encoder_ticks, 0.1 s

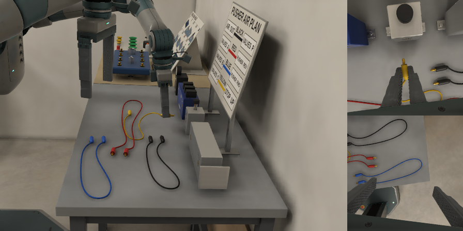R joints 136 72 -107 116 -66 107 -117, 437 -432 279, 0 0 -100, -29 -96 0, 128. L joints 105 2 -112 82 -78 70 -102, 642 -79 64, 12 0 -99, 3 -100 0, 13. Torso joints 652. Base. Camera 519 -1403 604, 11 92 -38, 99 -8 7
3590,2867,831,3373,1299,3269,719,128,3244,2072,777,2979,1158,2848,884,13,652,0,0,2048

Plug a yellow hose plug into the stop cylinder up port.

3590,2867,831,3374,1300,3269,719,128,3230,2063,774,2946,1150,2845,853,0,652,0,0,2048
